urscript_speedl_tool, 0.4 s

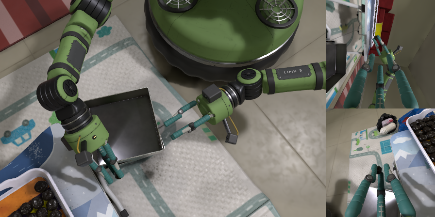R -113 679 46, 44 59 -67, -68 -27 -68, 19. L 30 663 147, -84 -1 -54, 33 -79 -51, 33. Camera 1009, 1 96 29, 100 -1 0

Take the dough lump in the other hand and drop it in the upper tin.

speedl(in_tool([0.007, -0.060, -0.041, 0.13, 0.50, 0.51]), a=5) # right
rq_move(207) # right
speedl(in_tool([-0.030, -0.010, 0.025, -0.02, -0.29, 0.21]), a=5) # left
rq_move(173) # left
